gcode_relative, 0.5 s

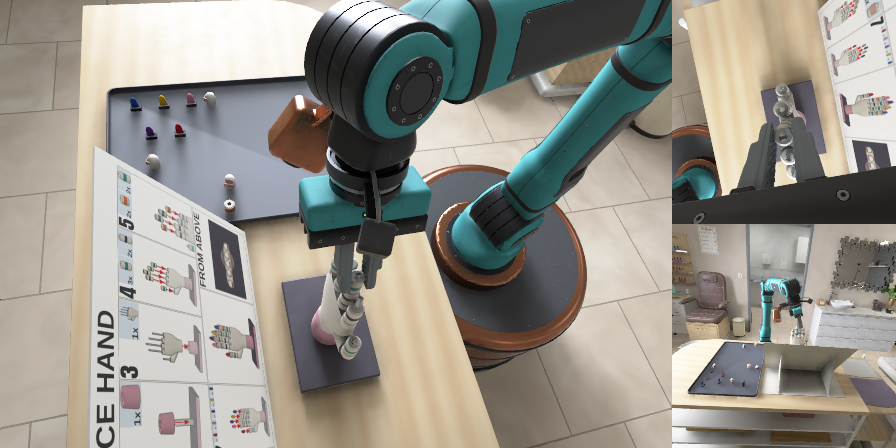R 604 236 253, 2 37 -93, 100 -3 0, 16. Camera 723 382 692, -23 -42 -88, -96 26 12

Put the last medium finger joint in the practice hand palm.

G91 G1 X0.1 Y0.2 Z-0.8 A0.0 B0.0 C0.0 S39.0
